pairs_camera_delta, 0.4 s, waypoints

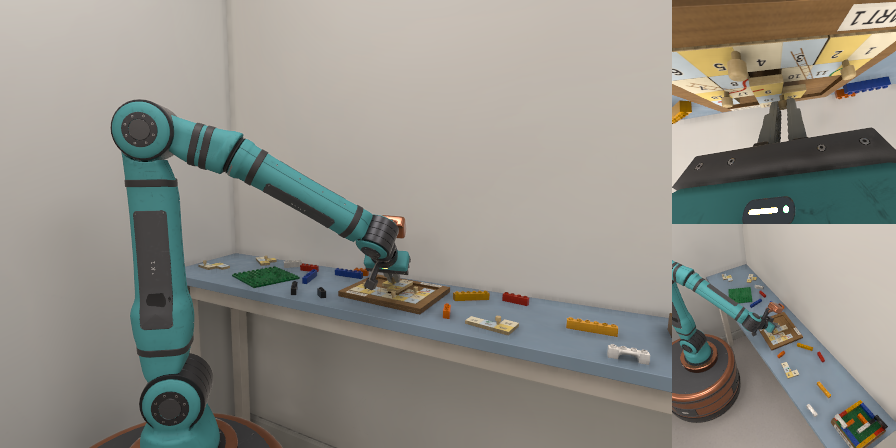R 160 148 1141, 28 53 80, -93 -5 36, 10. Camera 373, 0 -99 -15

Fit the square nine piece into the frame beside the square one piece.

position x=+1 y=+4 z=+0 grip=-10
